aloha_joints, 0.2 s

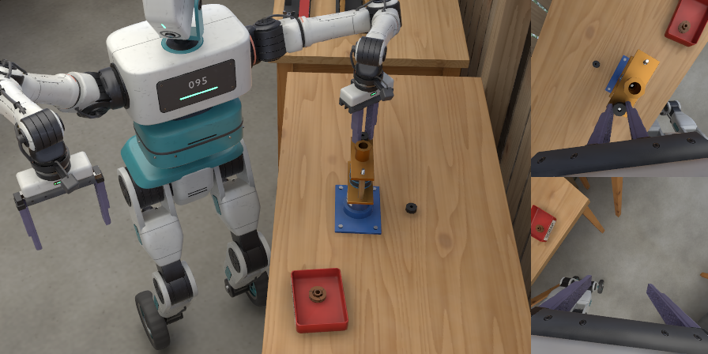R joints -31 138 40 66 127 -104 10, 472 -407 1193, 0 0 -100, 0 -100 0, 128. L joints 109 76 -87 118 -76 106 51, 359 348 1030, 0 0 -100, 10 -99 0, 28. Torso joints 346. Camera 1532 -491 2301, -64 31 -70, 45 89 -2
[1.899, 1.319, -1.526, 2.065, -1.321, 1.847, 0.887, 0.22, -0.538, 2.407, 0.701, 1.149, 2.224, -1.816, 0.168, 1.00, 0.346]

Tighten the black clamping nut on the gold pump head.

[1.865, 1.320, -1.485, 2.062, -1.324, 1.859, 0.415, 0.00, -0.537, 2.406, 0.701, 1.149, 2.224, -1.816, 0.168, 1.00, 0.346]
